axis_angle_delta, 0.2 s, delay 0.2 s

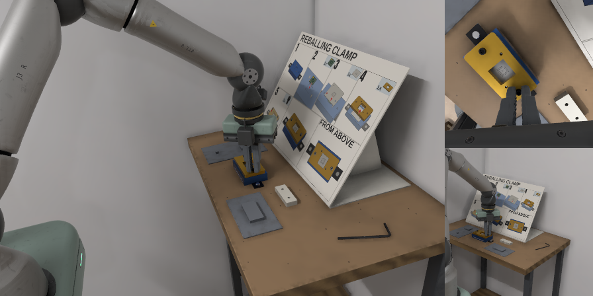R 537 210 41, 0 0 -100, 84 -55 0, 7. Camera 332 -482 482, 17 86 -47, 96 -25 -11

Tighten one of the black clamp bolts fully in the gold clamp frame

position: 0.0 0.0 0.0; gripper: 2.0
